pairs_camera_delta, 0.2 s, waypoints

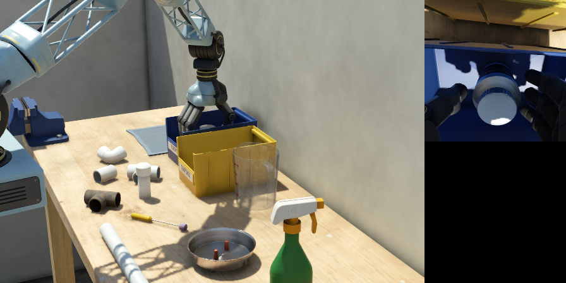R -12 -15 2097, 2 94 34, -91 16 -38, 88, tips 0 -56 176, 30 53 178, 0 56 178, -30 53 178. Camera 776, -2 -94 -34

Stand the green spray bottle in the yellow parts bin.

position x=-1 y=-36 z=-13 grip=-2 thumb thumb_x=+0 thumb_y=+1 thumb_z=+0 index index_x=+0 index_y=-1 index_z=+0 middle middle_x=+0 middle_y=-1 middle_z=+0 ring ring_x=+0 ring_y=+0 ring_z=+0
